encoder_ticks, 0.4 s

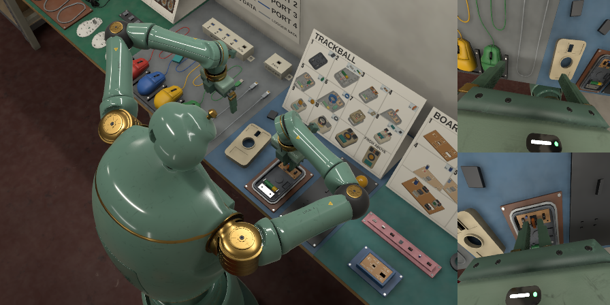R joints 93 21 -91 103 -133 106 48, 457 -45 51, 0 0 -100, 2 -100 0, 16. L joints 119 56 -103 122 131 -104 97, 434 237 154, 0 -1 -100, 0 -100 1, 110. Torso joints 247. Base. Camera -178 -669 1551, 30 45 -84, 74 -67 -9
3102,2288,1009,3222,538,3253,2591,16,3402,2689,876,3439,3540,870,3150,110,247,0,0,2048

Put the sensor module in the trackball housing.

3109,2290,1012,3226,543,3259,2589,16,3402,2689,876,3439,3540,870,3150,110,247,0,0,2048
